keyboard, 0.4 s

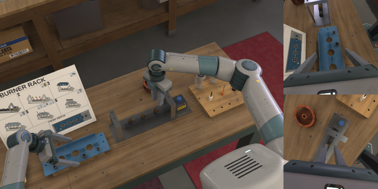R 10 1033 775, 0 100 0, 68 0 -73, 28. L -380 1118 573, 52 83 22, 40 0 -92, 120. Base. Camera 1162, -5 78 62, 100 6 0

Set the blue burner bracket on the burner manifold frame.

R> d108 r7 w10 q28 x6 L> d5 f7 w2 x40
